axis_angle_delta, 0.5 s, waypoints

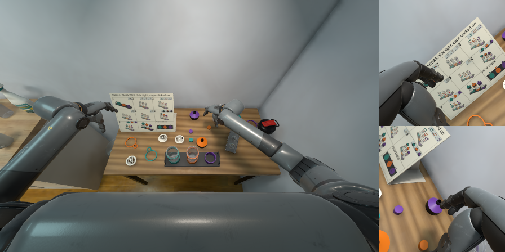R 577 -137 1002, 0 0 -100, 83 56 0, 94, tips 17 -9 123, 29 102 125, 6 102 125, -13 40 67. L 468 390 1154, -1 0 -100, -100 9 1, 96, tips 17 13 122, 29 -106 123, 6 -107 125, -18 -107 121. Base. Head 0 58. Camera 119 0 1655, 53 0 -85, 0 -100 0

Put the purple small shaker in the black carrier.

right position: 9.6 -5.9 -0.6; rotation: -0.02 -0.01 -1.00 13.0; gripper: 9.5; thumb: 0.0 -0.1 0.0; index: 0.0 0.0 0.0; middle: 0.0 0.0 0.0; ring: 0.0 0.0 0.0
left position: 0.0 0.0 0.0; thumb: 0.0 0.0 0.0; index: 0.0 0.0 0.0; middle: 0.0 0.0 0.0
base: 0.0 0.0 0.0
